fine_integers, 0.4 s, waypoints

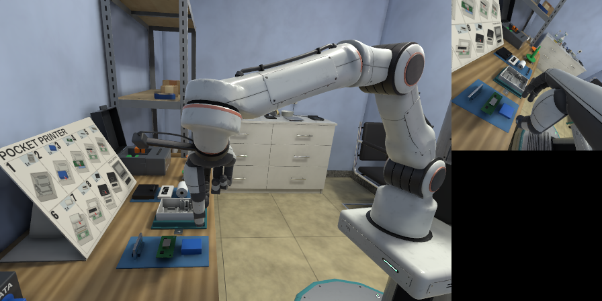R 682 10 126, -1 -3 -100, -14 -99 3, 51, tips 21 30 177, 34 103 178, 9 102 178, -14 57 94, -31 56 84. Camera 741 499 426, -22 -93 -30, -98 22 4
68220,998,12622,31030,-2165,-74,5080,2118,3030,17668,3364,10276,17810,859,10205,17785,-1404,5681,9365,-3069,5582,8425

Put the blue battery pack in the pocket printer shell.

68857,557,5357,31063,-2157,-196,5090,2109,2986,17690,3327,10220,17767,856,10223,17791,-1409,5688,9385,-3042,5586,8419
